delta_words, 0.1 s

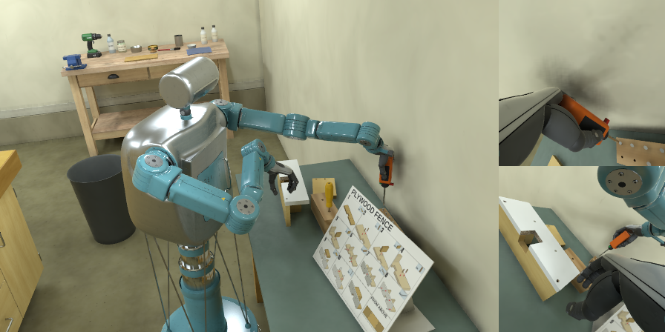R 56 870 1407, 0 100 1, 95 0 32, 40, tips 15 19 124, 21 75 125, 4 74 125. L 443 842 1444, 3 100 1, -67 3 -75, 34, tips 29 -21 124, 20 -72 126, 4 -67 125. Base. Camera 1055, -4 47 88, 100 8 0

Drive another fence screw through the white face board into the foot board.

R right 0 close 1t500500500i500500500m500501501 L right 1 down 4 near 1 tipaway 0 close 15t499476494i500517495m500507497 B500500500
